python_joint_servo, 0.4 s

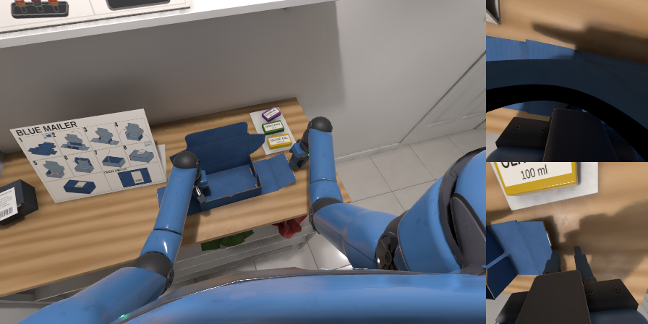R joints 22 20 70 10 -94 -23, 515 -348 29, -1 19 -98, 3 -98 -19, 30. L joints -21 16 74 0 -90 23, 499 55 15, 0 0 -100, 4 -100 0, 6. Torso joints 830. Base. Camera 90 -18 861, 51 -13 -85, -25 -97 0
right.servo_j([0.378, 0.342, 1.224, 0.176, -1.647, -0.402])
right.gripper.move(0.030)
left.servo_j([-0.362, 0.276, 1.288, -0.002, -1.566, 0.402])
left.gripper.move(0.006)
torso.move(0.830)
base.move(0.000, 0.000, 0.000)

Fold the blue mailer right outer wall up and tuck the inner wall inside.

right.servo_j([0.355, 0.351, 1.220, 0.360, -1.721, -0.360])
right.gripper.move(0.032)
left.servo_j([-0.362, 0.289, 1.233, 0.000, -1.530, 0.400])
left.gripper.move(0.000)
torso.move(0.829)
base.move(0.000, 0.000, 0.001)
